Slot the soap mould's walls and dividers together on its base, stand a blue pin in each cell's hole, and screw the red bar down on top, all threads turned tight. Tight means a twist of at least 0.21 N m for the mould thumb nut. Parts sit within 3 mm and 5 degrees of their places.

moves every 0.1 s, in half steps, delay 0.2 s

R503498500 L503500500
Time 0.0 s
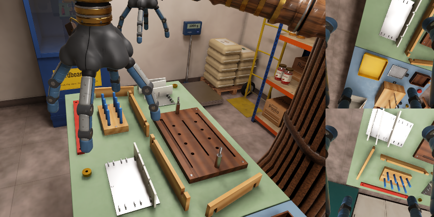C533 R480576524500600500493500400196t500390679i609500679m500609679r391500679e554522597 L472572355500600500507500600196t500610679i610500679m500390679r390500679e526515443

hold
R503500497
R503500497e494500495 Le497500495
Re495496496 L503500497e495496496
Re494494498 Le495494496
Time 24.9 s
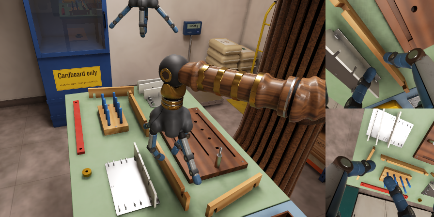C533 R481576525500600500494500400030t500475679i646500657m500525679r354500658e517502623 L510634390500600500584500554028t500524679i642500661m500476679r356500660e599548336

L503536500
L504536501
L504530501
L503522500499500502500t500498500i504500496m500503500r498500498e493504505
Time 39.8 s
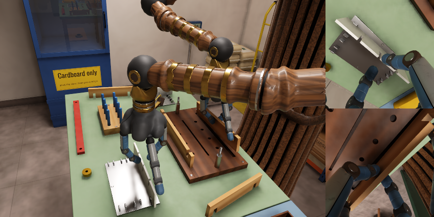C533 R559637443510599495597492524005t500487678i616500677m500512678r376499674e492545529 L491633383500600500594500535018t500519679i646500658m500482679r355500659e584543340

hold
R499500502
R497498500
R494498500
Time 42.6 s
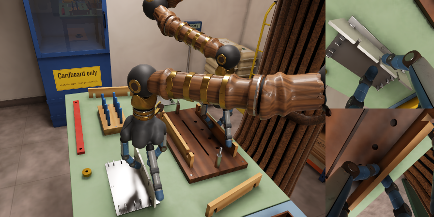C533 R558642444500600500597500523009t500485679i616501677m500514679r375499673e495547522 L491640383501600500594500535018t500519679i646500658m500482679r355500659e584546341

R500478503t500494499i508500496m500506499r494500496 L502526501e497510510
R500470503t500491500i517500491m500510499r492500495 L502520501t500497500m500503500
R503460503t500494501i520500488m500508500r486501491 L502510501t500495500m500505500
R503456503t500498501i517500488r483501487 L500504503t500495500
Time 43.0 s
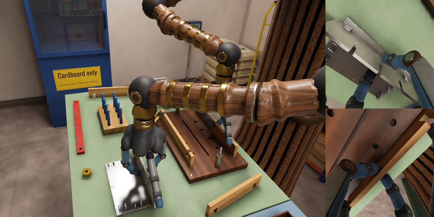C533 R558639444500600500597500523016t500481678i620500675m500517678r375499674e494546522 L491647383500600500594500535018t500519679i646500658m500482679r355500659e584549344

R502470504i514500490m500501501 Lt500495500m500505500
R500490503i510500492 Lt500495500m500505500
Rr492500493 L503498503t500495500m500505500
Ri503500497r495500496 Lt500494500m500506500
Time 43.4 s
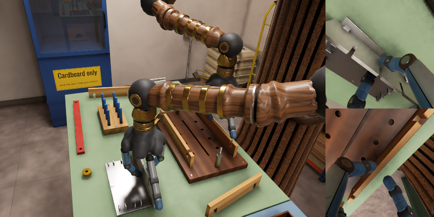C533 R558632444500600500597500523027t500477679i641500661m500523679r361500664e493543522 L491649383500600500594500535006t500513679i646500658m500487679r355500659e584550344

Rr495500496 Lt500493496i499500501m500510494r499500499
Rr497500497 Lt500482487i494500505m500527480r502500502
R499496504t500503500m500497500 Lt500472477i493500506m500541463r506500505
R493480515502508501500t500505500m500495500 L500492503t500470476i492500506m500543461r509500507
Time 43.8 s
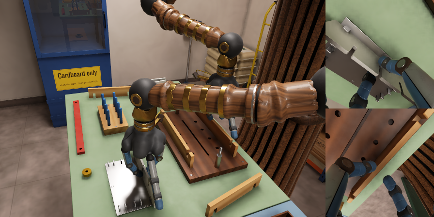C533 R559632444500600500597500523026t500477679i645500658m500523679r356500659e493543522 L491648383500600500594500535001t500510680i645500658m500489680r356500659e584550344

R483464530503518500500t500505500m500495500 L500486503t500470477i492500506r510500508
R465470554504526498500t500504498i500500501m500494497 L500478503i492500506m499543463r511500508
R447486576505530497500t500511494i496500504m500484491r500500499 L502470504i492500506r511500508
R438496586505532497500t500503499i499500501m500496498r497500497 L505456507
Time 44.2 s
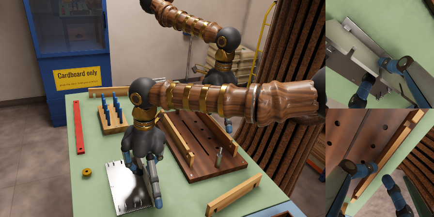C533 R556627448501600501599499514017t500482679i646500657m500519679r358500661e491542525 L491647383500600500594500535000t500509678i640500662m501490678r359500662e584549344

R437500591505534497500t500506498i495500504m500491496r499500499 L510442513499500502500e500478484
R438502589505534497500t500508495i492500506m500488493r501500501 L527436530497500503500e505478481
R438502589505534497500t500495502i503500498m500507504r492500493 L547438550496500502500e510486485
R438502589504534495500t500492504r492500493 L563454565496500502500e511498493
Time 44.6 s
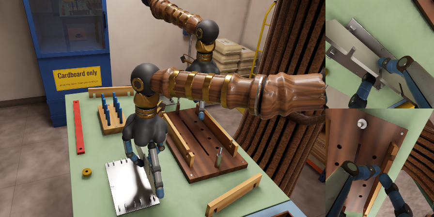C533 R542627467504600504599496489000t500489676i642500661m500509674r360500663e490539550 L493637385499600499594502535000t500509678i639500663m500490678r362500664e585546341

R438502589504534495500t500493504r495500496 L571470577496500502500e510508501
R436502589505534497500r498500498 L574482583494500500500e506516508
R436502589504534495500 L574488583e500518513
R436502589504534495500r499500499 L574490583497500500500e497520516
